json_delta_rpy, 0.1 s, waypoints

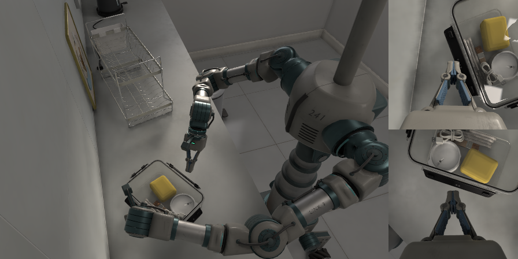R 463 -62 879, 31 39 -87, 78 -63 0, 0. L 678 73 880, 7 -50 -86, -99 -14 -1, 0. Base. Camera 620 522 1778, -19 -63 -75, -96 29 0

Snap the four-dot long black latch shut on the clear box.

{"right": {"position": {"x": 6.2, "y": 3.3, "z": -15.0}, "rotation": {"roll": 0.0, "pitch": -0.2, "yaw": 0.1}}, "left": {"position": {"x": -2.5, "y": -1.3, "z": -12.0}, "rotation": {"roll": -0.7, "pitch": -0.3, "yaw": 0.0}}, "base": {"forward": 0.1, "left": 0.1, "turn_left": 0.0}}
